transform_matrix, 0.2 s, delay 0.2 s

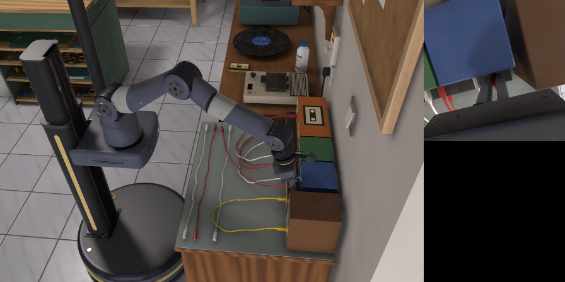R 722 -220 128, 29 0 -96, 2 -100 0, 12. Base. Camera 614 -1123 1154, -13 72 -68, 99 13 -5
matrix: 0.956 0.017 0.293 0.722 0.017 -1.000 0.002 -0.220 0.293 0.003 -0.956 0.128; gripper: 0.012
base: 0.000 0.000 0.000

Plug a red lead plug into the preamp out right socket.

matrix: 0.948 0.017 0.317 0.734 0.018 -1.000 0.000 -0.220 0.317 0.005 -0.948 0.130; gripper: 0.000
